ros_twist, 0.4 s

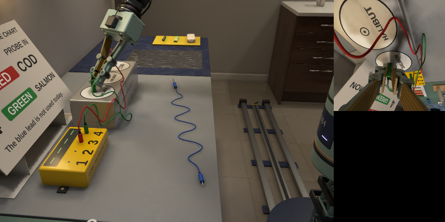R 931 41 144, 35 57 -74, -85 52 0, 12. Base. Camera 607 932 526, 9 -87 -48, -100 -10 -1

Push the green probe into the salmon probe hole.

twist: {linear: {x: 0.000, y: 0.002, z: 0.020}, angular: {x: -0.01, y: -0.01, z: 0.00}}
gripper: {position: 0.030}
cmd_vel: {linear: {x: 0.000, y: 0.000}, angular: {z: 0.000}}
